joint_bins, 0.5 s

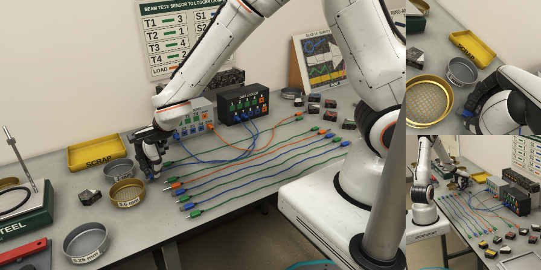R joints -51 22 116 -71 27 88, 479 429 32, -1 3 -100, 97 23 0, 8, tips 21 51 176, 34 81 177, 8 81 177, -14 57 84, -30 58 76. Torso joints 468. Base. Camera -234 552 539, 80 -34 -49, -44 -90 -9

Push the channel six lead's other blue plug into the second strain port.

127 122 119 141 181 136 0 128 128 128 127 128 128 128 127 128 128 130 125 128 129 126 128 128 128 128
